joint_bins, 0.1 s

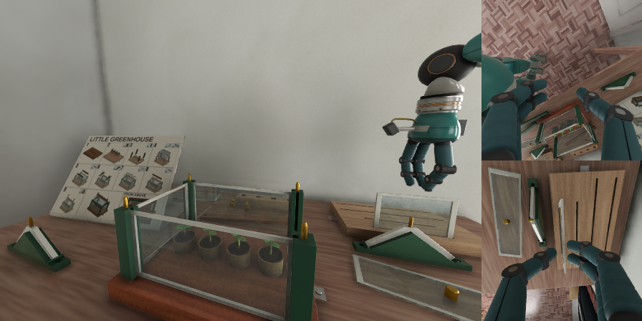R joints 101 109 -101 100 103 -77 47, 366 -540 151, 4 -3 -100, 77 -63 5, 15, tips 0 -16 145, 12 16 146, -12 16 146. L joints 115 89 -73 123 -57 100 77, 315 255 312, 0 0 -100, 97 26 0, 45, tips 0 32 146, 12 -31 147, -12 -31 147. Torso joints 482. Base. Head -22 8. Camera 194 -35 247, 92 -37 -14, -37 -93 0

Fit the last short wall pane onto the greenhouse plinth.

125 126 127 127 128 132 128 31 128 128 128 128 128 128 128 128 128 128 128 128 128 128 128 128 92 128 128 128 128 128 128 128 128 128 128 128 128 128 128 128
